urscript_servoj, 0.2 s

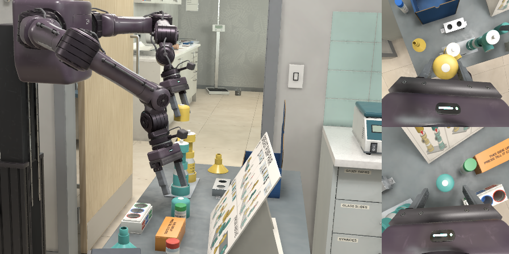R joints 83 47 -115 99 -53 -30 -21, 515 -252 948, 35 -14 -93, -35 -94 0, 86. L joints 92 43 -96 120 -72 -19 -37, 465 100 1104, 34 -14 -93, -36 -93 0, 55. Torso joints 891. Base. Camera 809 -1736 1471, -16 96 -22, 98 17 3
servoj([1.4536, 0.8248, -2.0122, 1.7339, -0.9227, -0.5272, -0.3732]) # right
rq_move(55) # right
servoj([1.6023, 0.7587, -1.6752, 2.1000, -1.2616, -0.3350, -0.6456]) # left
rq_move(129) # left
set_torso([0.891])
set_base([0.000, 0.000, 0.0000])

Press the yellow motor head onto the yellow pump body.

servoj([1.4532, 0.8245, -2.0123, 1.7327, -0.9219, -0.5264, -0.3743]) # right
servoj([1.5900, 0.6992, -1.6775, 2.0362, -1.2516, -0.3410, -0.6521]) # left
rq_move(147) # left
set_base([0.000, 0.000, 0.0002])
